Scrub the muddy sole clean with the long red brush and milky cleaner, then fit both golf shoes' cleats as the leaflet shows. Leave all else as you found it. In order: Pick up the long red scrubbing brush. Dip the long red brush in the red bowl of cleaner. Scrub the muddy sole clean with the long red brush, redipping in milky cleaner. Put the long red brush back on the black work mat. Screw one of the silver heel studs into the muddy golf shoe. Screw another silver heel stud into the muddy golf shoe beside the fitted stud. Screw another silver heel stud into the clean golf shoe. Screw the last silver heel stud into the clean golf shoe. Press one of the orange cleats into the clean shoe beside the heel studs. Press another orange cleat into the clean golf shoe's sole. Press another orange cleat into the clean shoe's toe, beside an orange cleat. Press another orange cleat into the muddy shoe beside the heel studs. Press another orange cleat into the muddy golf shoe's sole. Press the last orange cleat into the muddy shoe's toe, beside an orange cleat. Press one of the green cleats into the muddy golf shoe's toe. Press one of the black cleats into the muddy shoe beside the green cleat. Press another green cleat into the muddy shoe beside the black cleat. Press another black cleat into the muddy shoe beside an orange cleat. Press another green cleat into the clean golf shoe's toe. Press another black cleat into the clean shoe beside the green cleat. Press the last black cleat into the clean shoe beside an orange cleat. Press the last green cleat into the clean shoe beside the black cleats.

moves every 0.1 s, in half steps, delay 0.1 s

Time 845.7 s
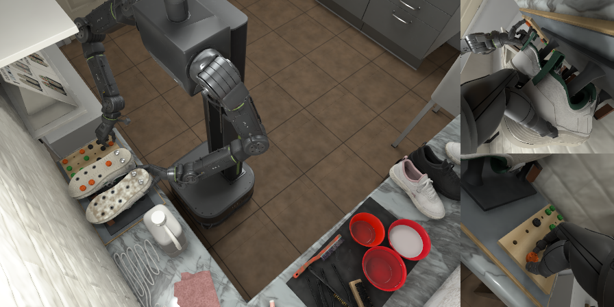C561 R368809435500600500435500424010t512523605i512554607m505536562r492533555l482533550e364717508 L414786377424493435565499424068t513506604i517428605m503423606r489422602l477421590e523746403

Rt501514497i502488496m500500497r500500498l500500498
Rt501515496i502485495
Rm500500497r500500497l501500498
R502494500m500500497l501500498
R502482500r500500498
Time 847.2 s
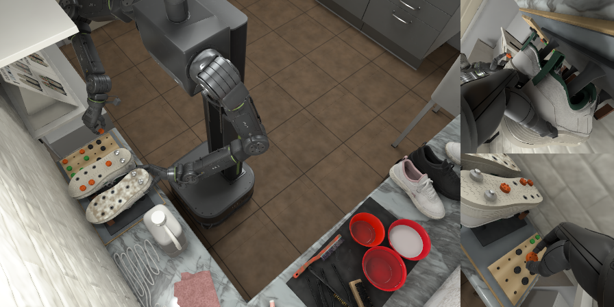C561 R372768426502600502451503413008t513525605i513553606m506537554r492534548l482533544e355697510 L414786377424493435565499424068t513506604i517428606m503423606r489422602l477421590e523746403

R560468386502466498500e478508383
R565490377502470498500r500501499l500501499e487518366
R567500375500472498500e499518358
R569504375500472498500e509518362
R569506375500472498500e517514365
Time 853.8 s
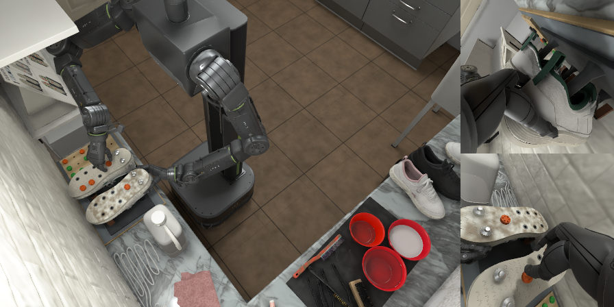C561 R386764388504600503470505405018t513518604i513561606m506537562r492534556l482533550e354702473 L414786376425494435566499425068t514506604i518428606m504423606r489422602l477420590e523746403

R411492571500546504500e485488579 Ll500501501
R409492571500546504500
R409492569500546504500
R411492569498546504500 Lt497470502l500499500
R415502569498546504500 Lr501506501l500504501
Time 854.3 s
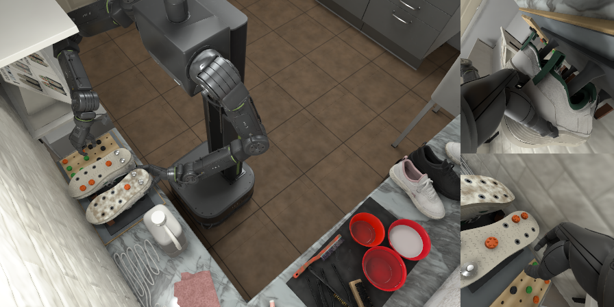C561 R366763403503600502440503420018t513518604i513561606m506537562r492534556l482533550e352700490 L414786376425494435566499425068t514506604i518428606m504423606r489422602l477421590e523746403

R416514567498544504500e502492558 Lm501515499l500499499
R422540561500542504500 Ll500501500
R424566555500540504500
R432590551500538502500 Li499518498r500504500
R436604546500536502500
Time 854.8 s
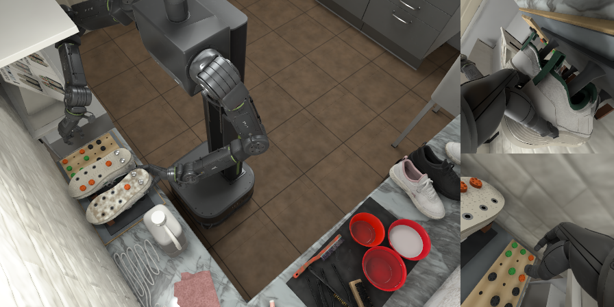C561 R349772415501600500419501442018t513518604i513561606m506537562r492534556l482533550e354702499 L414786377425493435566499424068t514507604i518429606m504424606r490422603l477421590e523746403

R444610544500534504500
R450616542500530504500e520546489
R461610537500522504500
R475596531
R487568521
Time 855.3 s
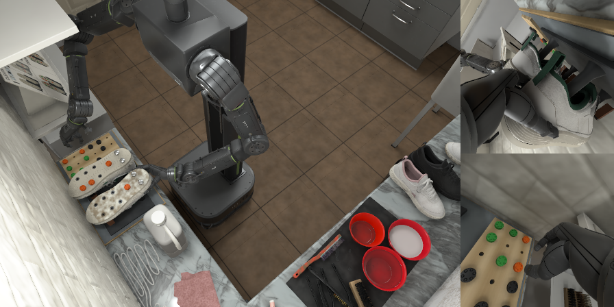C561 R339795424500600500409500459018t513518604i513561606m506537562r492534556l482533550e358711498 L414786377425494435566499425068t514507604i517429606m504424606r489422603l477421590e523746403

R496538510 Lt496469502m500514498r501505500
hold
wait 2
R502498500
hold
hold
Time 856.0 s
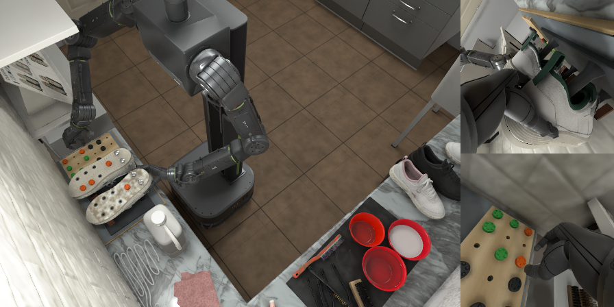C561 R338800425499600500409500459018t513518604i513561606m506537562r492534556l482533550e359714498 L414786377425494435566499425068t513507604i517429606m504424606r490422603l477421590e523746403

R502498500
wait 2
R504516496
R504532494
R504542494
R502540498
R504530498 Lt495469502
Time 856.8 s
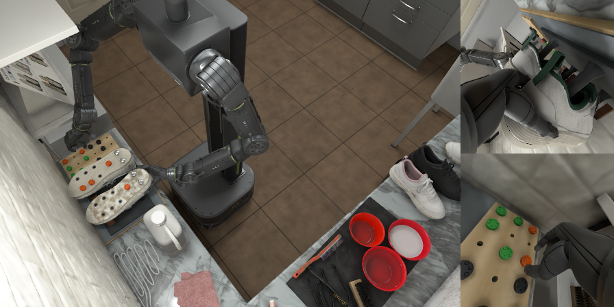C561 R338806424500600500409500459018t513518604i513561606m506537562r492534556l482533550e361717495 L414786376425494435566499425068t513507604i517429606m504424606r490422603l477421590e523746403

R502520500
R502510500
hold
hold
hold
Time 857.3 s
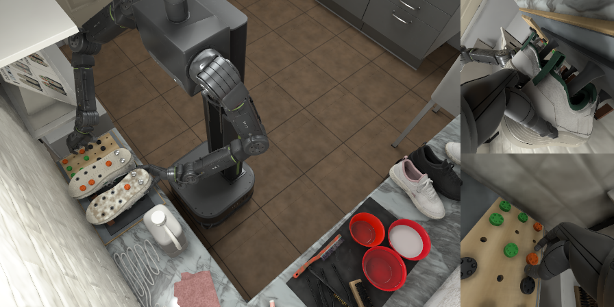C561 R338809424499600500409500459018t513518604i513561606m506537562r492534556l482533550e362719494 L414786376425494435566499425068t513507604i517429606m504424606r490422603l477421590e523746403

R502500502
Rt500502500i500496500
Rt500504500i500494500
R502500500t500504500i500494500
Rt500504500i500493500
Rt500504500i501493500
Rt500504500i501493499
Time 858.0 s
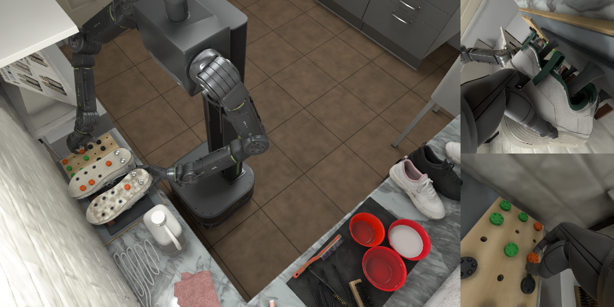C561 R338809424499600500409499459010t513523604i512555606m506537562r492534556l482533550e362719494 L414786376425494435566499425068t513507604i517429606m504424606r490422603l477421590e523746403

Rt500499500i501493499
Rt500504499i501492498r500500499
Rt501509497i502489496m500500498r500500498l500500498
Rt501514496i502486495m500500497
R502498502r500500497l501500498
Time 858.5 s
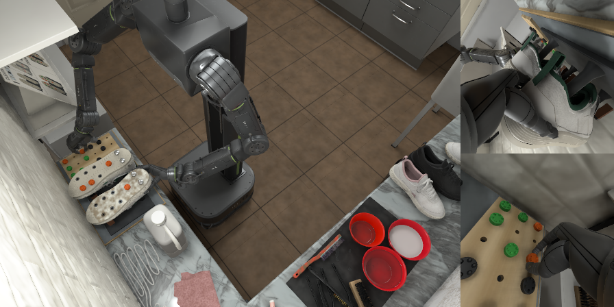C561 R338809424499600500409499459008t513523604i513552606m506537560r492534554l482533549e362719494 L414786376425494435566499425068t513507604i517429606m504424606r490422603l477421590e523746403

R502488502t501508498i501491497m500500497l501500498
R502470502t501505499i501494498r500500498e488482508
R504438498m500500497r500500498l500500498e479466517
R508408492r500500498e473452523
R513386479500494498500t500507498i501493498e471444523
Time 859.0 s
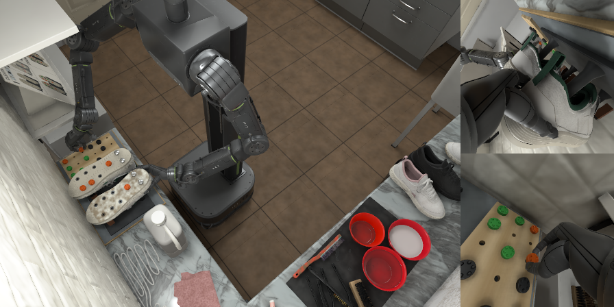C561 R339801424499600500409499459009t513523604i513552605m506537557r492534551l482533546e359714496 L414786376425494435566499425068t513507604i517429606m504424606r490422603l477421590e523746403

R523374469500484498500t500509498i501492498m500500498r500501498l500501499e473442517
R530372457500474498500t501510498i502491498l500501498e474442509
R538374447502466496500t501511497i502489497m500500498r500501498e476444499
R542378438502462496500t502512497i502488496m500500498e475444487
R547384432502458496500i501487496r499501498l500501499e479452475
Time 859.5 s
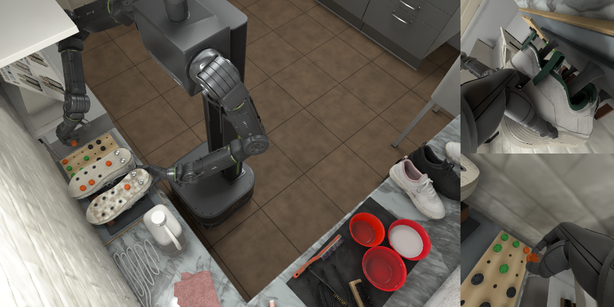C561 R345775415501600501417501444008t513524604i513552606m506537554r492535549l482534544e354703498 L414786377425494435566499425068t513507604i517429606m504424606r490422603l477421590e523746403

R557406418502456496500e482464455
R566434403502454496500l500501499e487480432
R574466391502456496500t501511497i502490497r500501499e497498410
R576490385502458496500t500507498i501493498e504506398
R578502383500458496500t500506499i501495499m499500501r500500501e514512391
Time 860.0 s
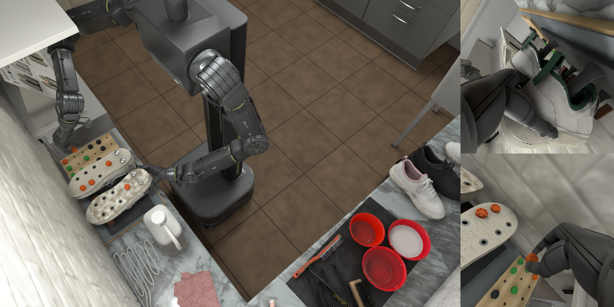C561 R358763395503600503439504421008t513523604i513552606m506537553r491536547l482535543e352699483 L414786376425494434566499425068t513507604i517429606m504424606r490422603l477421590e523746403

R580508383500460496500t500507498i501493498l500499501e520508389
R580508385500460496500t500509498i501492498
R580510385500460496500t501510498i501490497
R580510385500460496500t501511497i501489496m500500499r500500499l500501500 Lt497469502i500518498r500505500
R578510387500460496500t501512497i502488496
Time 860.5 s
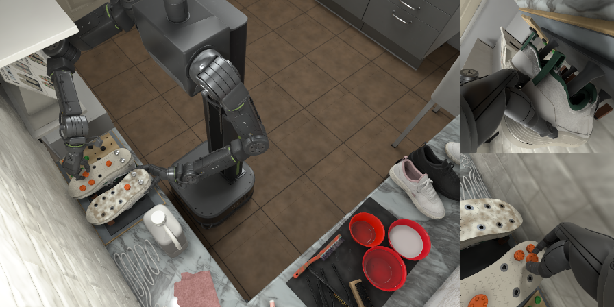C561 R374765370505600506465507406008t513524604i513552606m505537554r491536548l481534544e358701460 L414786376425494434566499425068t513507604i517429606m504424606r490422603l477421590e523746403

R568508399498466498500i502487496l501501499e552502402
R555506420498472498500i502488496r500501499
R534504453
R515500477
Rt502514496i502488496
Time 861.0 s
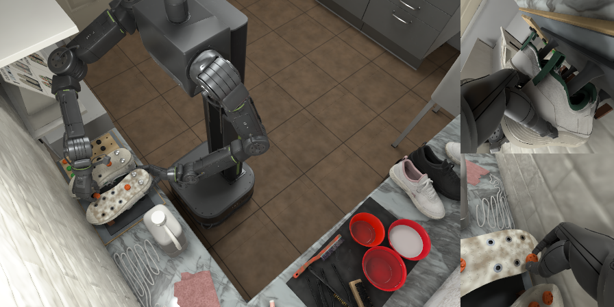C561 R385766354506600507483508402007t513524604i513550605m505537553r491536547l482535543e366701445 L415786376425494435566499425068t513507604i517429606m504424606r489422603l477421590e524746403

Rt501510498i501492498m500501500
Rt501507498i501495499m500500501r500499501
Rm500500502l500499501
Rt500506498i501493498r500499502l500499502
Rm500500502
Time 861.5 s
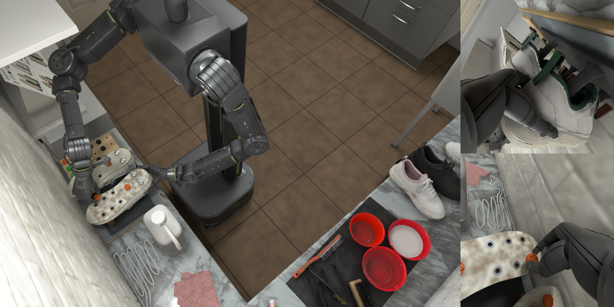C561 R385766354506600506483507402007t513525604i513552606m505537554r492535548l482535544e366701445 L415786376425494435566499425068t513507604i517429606m504424606r489422603l477421590e524746403

R500500506
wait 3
R500498502
hold
hold
R510514506500498500500
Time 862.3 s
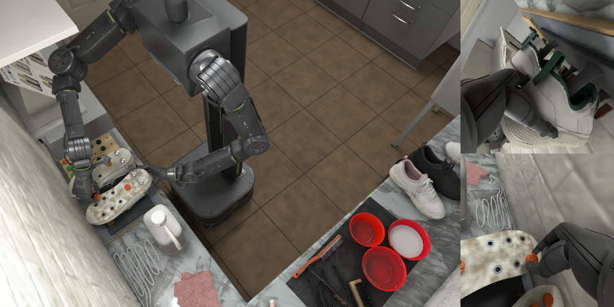C561 R385766355506600506483507402008t513524604i513551606m505537556r492535549l482534545e366701445 L415786376425494435566499425068t513507604i517429606m504424606r489422603l477421590e524746403

R518530511500496500500
R520540511
R514538509
R506528506
R502518504
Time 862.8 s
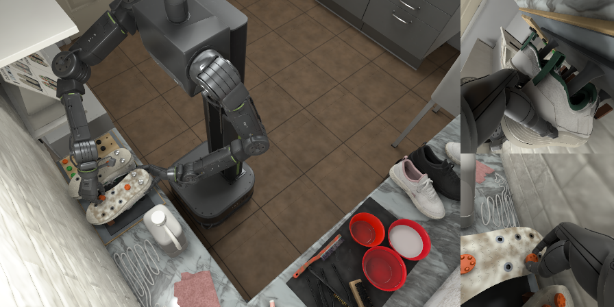C561 R388773356506600506485507401008t513524604i513551606m505537556r492535549l482534545e368705445 L415786376425494435566499425068t513507604i518429606m504424606r489422603l477421590e524746403

R500510504t501507498r500500501
Rt501509498i501493498
Rt501511498i501492498m500500499r500500499
Ri501491498m500500498l500500499
Rt500513497i502490497r500501498
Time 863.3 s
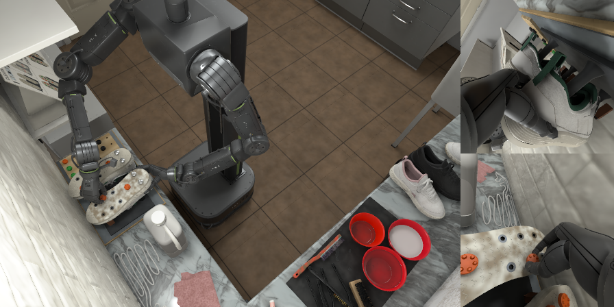C561 R388774356506600506485507401008t514523605i513550606m505537555r492535549l482534545e368705445 L415786376425494435566498425068t512507604i518429606m504424606r490422603l477421590e523746403

Rt500514496i502489496r500501498l500501498
R498502502m500501499
R498494502i501490497 Lt499469502
R498488502
R500482500
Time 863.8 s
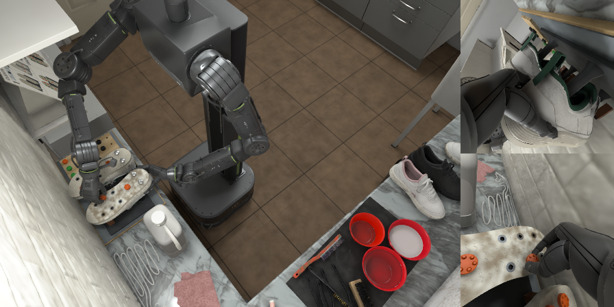C561 R388773356506600506485507401008t514524604i513551606m505538553r492536547l481535543e368705445 L415786376425494435566499425068t513507604i518429606m504424606r489422602l477421590e524746403

R500482500t501512497i502490497
Rt500507498i501493498
Rt500506498i501494498m500499501r500500501l501499501
Rt500506499m500499502r500499502l501499502
hold
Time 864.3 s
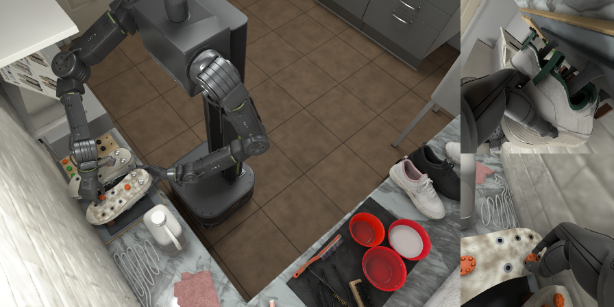C561 R387771356506600506485507401008t513524604i513551606m505538554r492536548l482535544e367704445 L415786376425494434566499425068t513507604i518429606m504424606r489422602l477421590e524746403

Rm500500502
R502498504
R502502506502500500500
R504508508
R504512508
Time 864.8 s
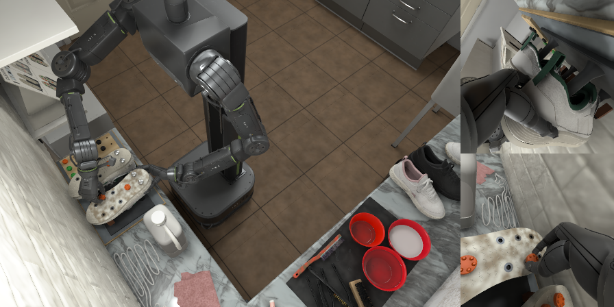C561 R388771356506600507485508402008t513524605i513551606m505537556r492535549l482534545e368704445 L415786376425494434566499425068t513507604i518429606m504424606r489422602l477421590e524746403

R504514506
R502512506
R502508504
hold
Rt500504499i501492498r500500501l500500501
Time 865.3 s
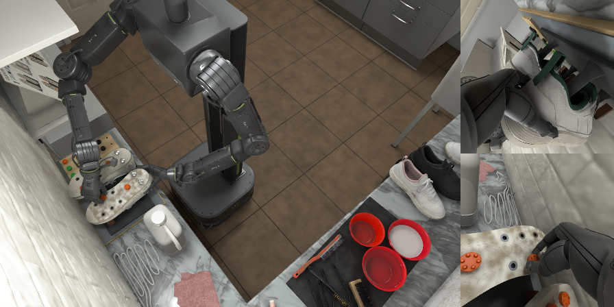C561 R388774357506600507485508402006t513525604i513551606m505537556r492535549l482534545e368706445 L415786376425494435566499424068t513506604i518429606m504424606r489422602l477421590e524746403

hold
hold
R500494502
R500488502
R500484502
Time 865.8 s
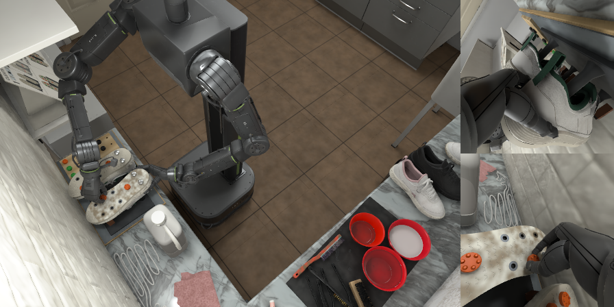C561 R388773357506600507485508402005t513526604i513550606m505537556r492535550l482534546e368705445 L415786376424494435565499424068t513506604i518429606m504423606r489422602l477421590e524746403

R500482502
R500486504t500503499i501495498
Rt500502500i501496499
Rt500503499i501497499r500500499l500500499
Rt499496501i499505502m500499501r500500501l500499501
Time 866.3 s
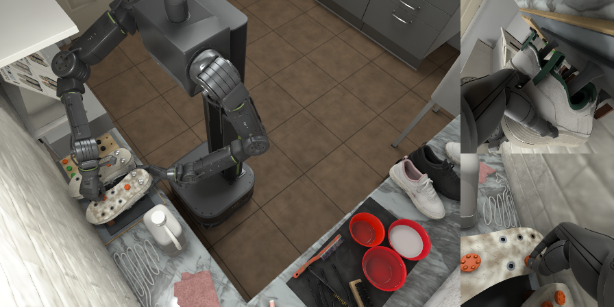C561 R388771357506600507485508402000t513530603i515542604m505538556r492535550l482534545e367704446 L415786376424494435565499424068t513506604i518429606m504424606r489422602l477421590e524746403

Rt499501501i499501502m500499507r500499506l500499505
hold
Ri500496500m500500505r500499504
Rt500503500i500498499
Rt500496500i499509500
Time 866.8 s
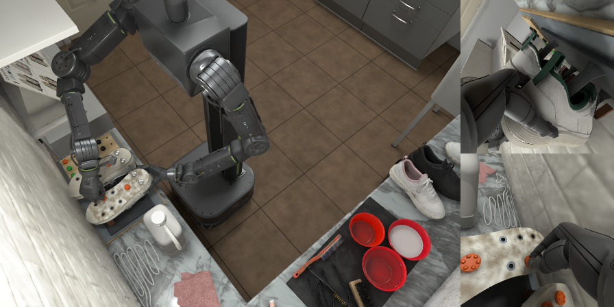C561 R388771357506600507485508402000t513531604i514543605m505536562r492534555l482533550e367704446 L415786376425494435565499424068t513506604i518429606m504424606r489422602l477421590e524746403

Rt500490500i499516500
Rt500487500i499518500
Ri499512499
hold
Ri500501500 Lt497469502i500519498r501506501
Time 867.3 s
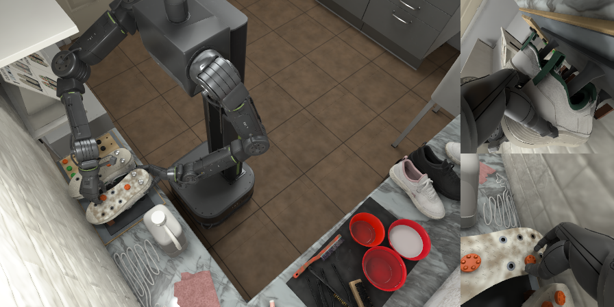C561 R388771357506600507485508402017t513518604i513561605m505537562r492534555l482533550e367704446 L415786376425494435565499424068t513506604i518429606m504424606r489422602l477421590e524746403

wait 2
R500496508 Lr501504500
R499490514
R499486522
R497486526
R499490524
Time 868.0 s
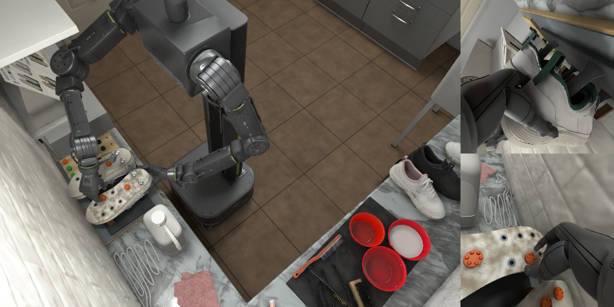C561 R388769360505600507485508402018t513518604i513561605m505537562r492534555l482533550e365704448 L415786376424493435565499424068t513506604i518429606m504423606r490422603l477421590e524746403

hold
hold
hold
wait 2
R498502506498500500500
R496506508
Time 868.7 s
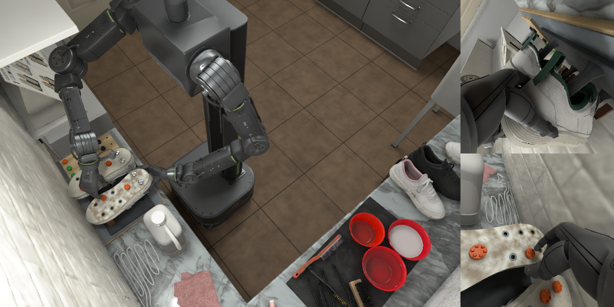C561 R388769361506600507485508402018t513518604i513561605m505537562r492534555l482533550e364704450 L415786376425494435565499424068t513506604i518429606m504423606r490422603l477421590e524746403

R498510510
R500514506
R500518506 Lr500505500l501500500
R500522506
R502524506
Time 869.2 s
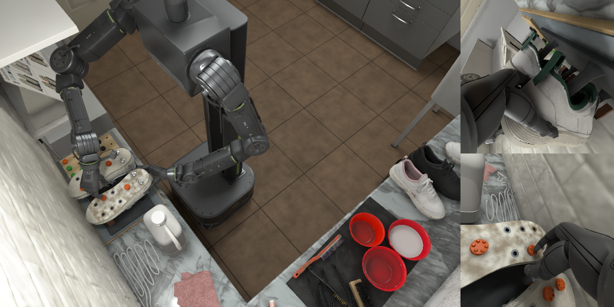C561 R387771362506600506485507401018t513518604i513560605m505537562r492534555l482533550e364705451 L415786376424494435565499424068t513506604i518429606m504423606r490421603l478420590e524746403

R504528508
R504526508
Ri500502501 Ll499500500
Ri500503501
hold
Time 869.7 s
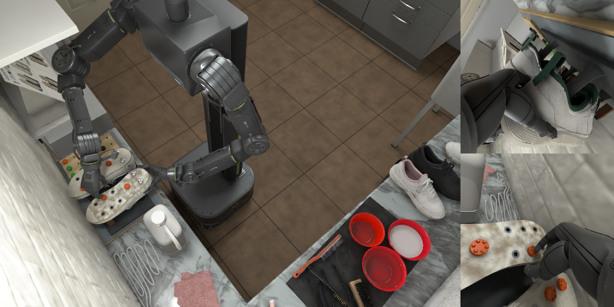C561 R387772362505600504484505401017t513518604i512559604m505537562r492534555l482533550e364706452 L415786377424494435565498424068t511506604i518429606m504423606r490421603l478419589e523746403

hold
R500500504i500504502 Lt500469502i499518498
R492480504
R467468521504512500500i501504502
R440462542502526502500i500502501e466474543 Lt500469502
R416468565500538502500i500498499e460480564
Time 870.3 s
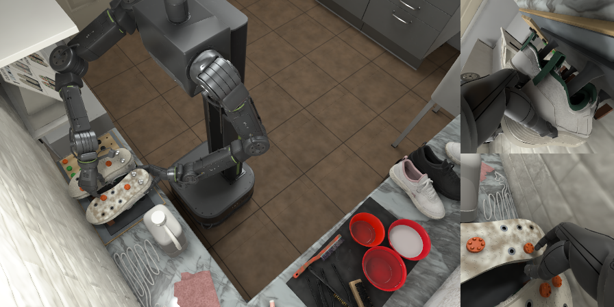C561 R383769365506600506479507402019t513518604i513564606m505537562r492534555l482533550e361704455 L415786376424494435565499424068t513506604i518428606m504423606r490421603l478420590e524746403

R405478576498542502500e461484576
R401484580498544504500e467490579
R401486580500544504500e473490579
R401488580500546504500e477490577
R401488580500546504500e481488573
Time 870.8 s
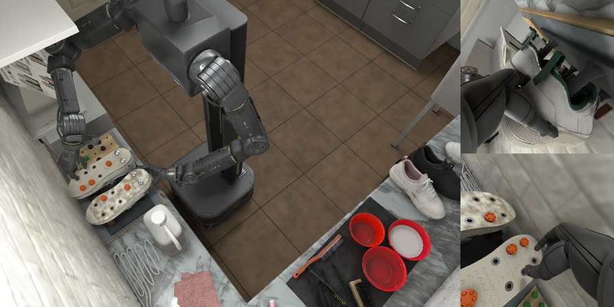C561 R362765381505600503449505414018t512518604i513561605m505537562r492534555l482533550e354701472 L414786376425494435566499425068t514506604i518428606m504423606r490422603l478420590e524746403

R399488580498546504500e485488571
R401490578498544504500
R405504576500544504500
R411524571500542504500
R420554563500538504500
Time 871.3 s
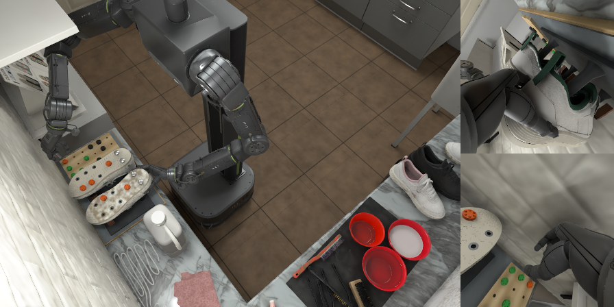C561 R341765397503600501424503435018t512518604i513561605m505537562r492534555l482533550e352700485 L414786376425494434566499425068t514506604i518428606m504423606r490422603l478420590e523746403

R428580557500534504500
R436600550500530504500e514538503 Ll500501500
R442608546500528504500e518542493
R450614542498526504500e522546487
R457612540498522504500 Ll500502501
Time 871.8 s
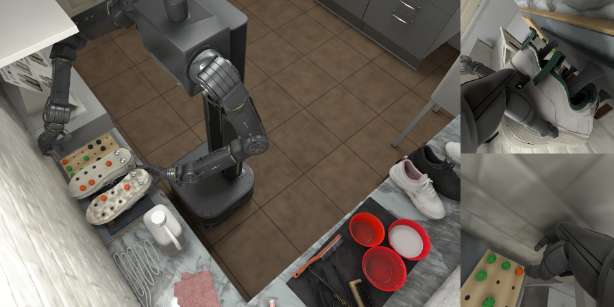C561 R327785408501600500411501454018t513518604i513561605m505537562r492534555l482533550e355708487 L414786376425494434566499425068t514506604i518429606m504424606r490422603l478421590e524746403

R469602533
R483582527500506502500
R493552514
hold
R502508502
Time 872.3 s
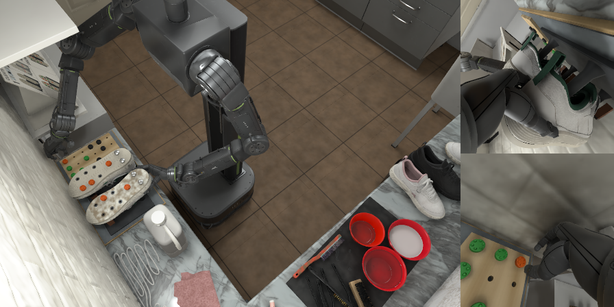C561 R322800413500600500409500459018t513518604i513561605m505537562r492534555l482533550e359715484 L414786376425494434566499425068t514506604i518429606m504423606r490422603l478421590e524746403

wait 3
R502498500
hold
R502498498
hold
R502498498
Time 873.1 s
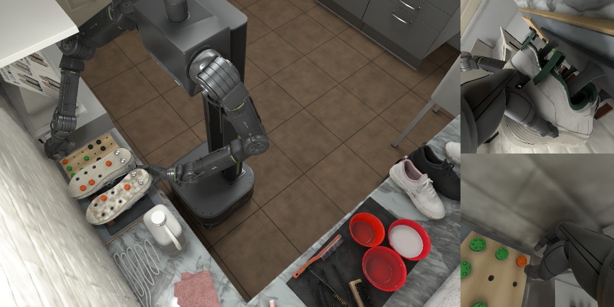C561 R323801412500600500409500459018t513518604i513561605m505537562r492534555l482533550e360716484 L414786376425494434566499425068t514506604i518429606m504423606r490422603l478421590e524746403

Lt498469502r501506501l499500500
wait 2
R504514500t500502500i500498500 Lt497469502r500504500l500501500
R506530498t501507499i501494499m500500499r500500499l501500499
R506540498t500501500i500499500m499500500r499500500l501500500
R504536498t500506499i500495499m500500499r500500499l500500499
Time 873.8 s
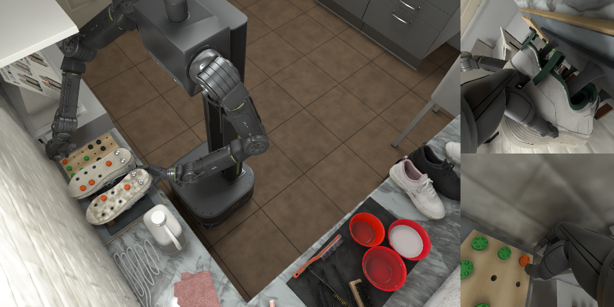C561 R323805412500600500409500459012t513522604i513557605m505537562r492534555l482533550e361718482 L414786376425494434566499425068t514507604i518429606m504424606r490422603l478421590e523746403

R502528500t499498501i499502501m500500501r500500501l500499500
R502520500
hold
hold
hold
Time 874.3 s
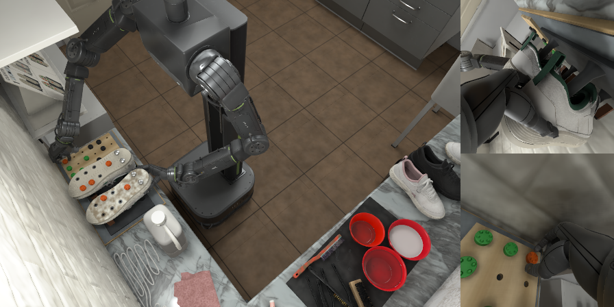C561 R323809412500600500409500459015t512520605i512559606m505536563r492534556l482532550e363720480 L414786376425493434566499425068t514507604i518429606m504424606r490422603l478421590e523746403

hold
R502500502
Rt500505500i500495500
R502502500t500507500i500493500
R502500500
Rt500506499i501491499
Rt500501499i501490499
Ri501489499
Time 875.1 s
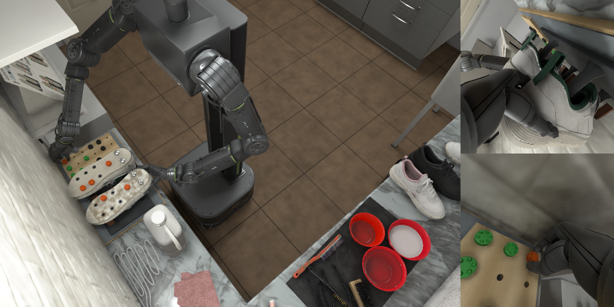C561 R323809412500600500409500459009t512525605i512557607m505536563r492534556l482532550e363720480 L414786376425493434566499425068t514507604i518429606m504424606r490422603l478421590e523746403

Ri502489499
Rt501504500i502491498
Rt501509498i502487496m500500498r500500499l500501499
Rt502513496i503483494m500500497r500500497l501500498
R504500502t501515495i502484494
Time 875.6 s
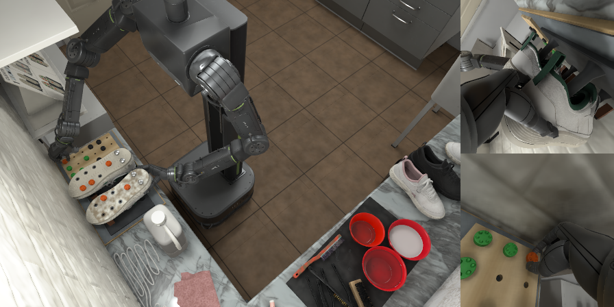C561 R323809412500600499409500459008t512524605i513553607m505537562r492534555l482533549e363720480 L414786376425494434566499425068t514507604i518429606m504424606r490422603l478421590e523746403

R504488502m500500497l501500498
R504472502t501514496i502485495m500500497r500500498l501500498
R504438498r500500498e475464523
R508408494m500500497r500500498l500500498e465450531
R517384481500492500500e461440531
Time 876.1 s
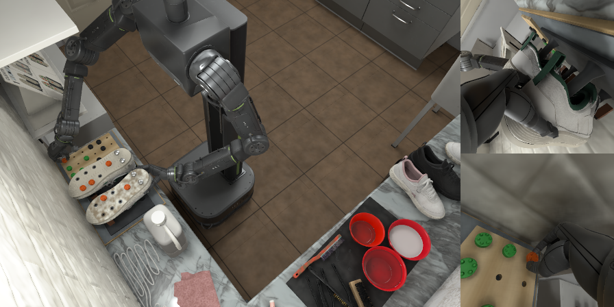C561 R323803411500600500409500459007t512525604i513553606m505537558r492534552l483533547e360716483 L414786376425494435566499425068t513506604i518429606m504424606r490422603l478421590e523746403

R527374471500484498500m500500497r500500498l500500498e465438527
R537370461502474496500 Lt496469502
R544372452502466496500
R552376446502460496500m500501498r500501498l500501499
R556384440502456496500
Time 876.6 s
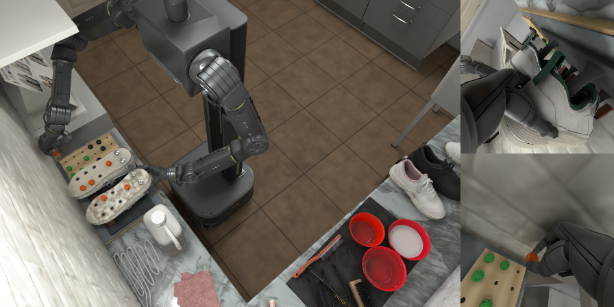C561 R330778404501600500416501446007t512525604i513553606m506537555r492533550l482533544e354704487 L414786376425493435566499425068t513507604i518429606m504424606r490422603l478421590e523746403

R567408427502454496500e485456465
R581438413502454496500
R590470403502456496500r499501499l500501499
R596492398502458496500
R598506396502458496500e521506407
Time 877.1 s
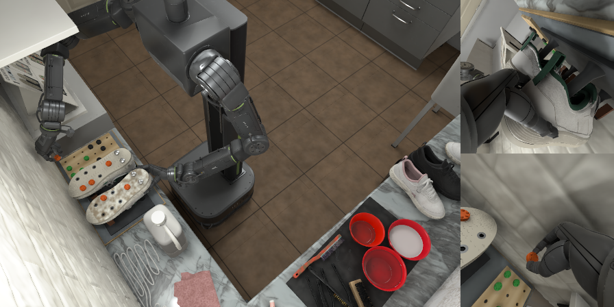C561 R345763387503600503437504422008t512525604i513553606m506538553r492535548l482534543e353699476 L414786376425494434566499425068t513507604i518429606m504424606r490422603l478421590e524746403

R598510396502460496500
R596512396500460496500
R598512398500460496500
R598512398500460496500
R596512400500460496500e558506400
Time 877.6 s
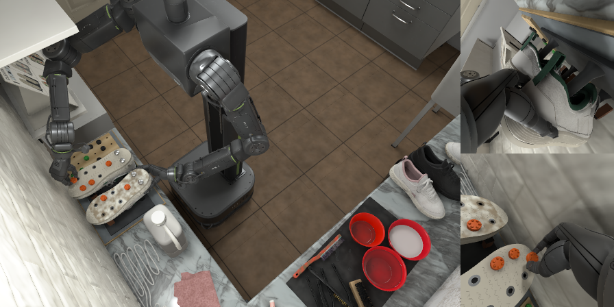C561 R365765365505600506463507407008t512525604i513553606m506538553r491535547l482535543e360701455 L414786376425494435566499425068t513507604i518429606m504424606r490422603l478421590e524746403

R583510413500466498500
R565506431500472498500
R540502458
R519502481498492500500
hold
